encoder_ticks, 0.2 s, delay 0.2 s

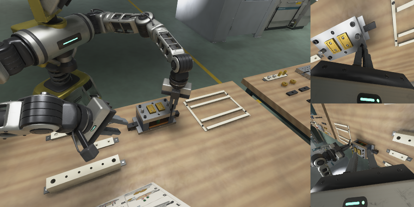R joints 93 66 -81 99 -63 63 -125, 499 -212 238, 30 64 -71, -29 -64 -71, 28. L joints 102 4 -113 47 113 -83 -36, 577 57 131, 0 0 -100, 97 25 0, 5. Torso joints 413. Base. Camera 696 -438 627, -27 66 -70, 89 45 8
3111,2794,1121,3173,1335,2764,626,28,3204,2092,767,2586,3336,1108,1641,5,413,0,0,2048

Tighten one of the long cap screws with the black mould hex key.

3112,2793,1121,3171,1335,2765,626,28,3202,2090,767,2584,3335,1108,1573,0,413,0,0,2048
